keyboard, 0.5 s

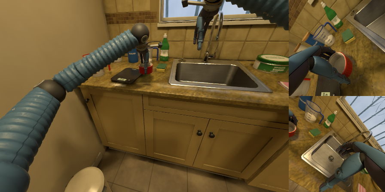R 246 126 600, 0 100 0, 26 0 97, 116, tips 15 -27 139, 23 111 142, 6 111 142, -11 111 137. L -3 284 723, 0 100 0, -5 0 -100, 86, tips 15 3 146, 23 -99 143, 6 -98 143, -11 -93 138. Camera 361, -2 56 83, 100 4 0

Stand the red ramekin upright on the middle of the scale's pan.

L> a81 f6 w50 q19 x15
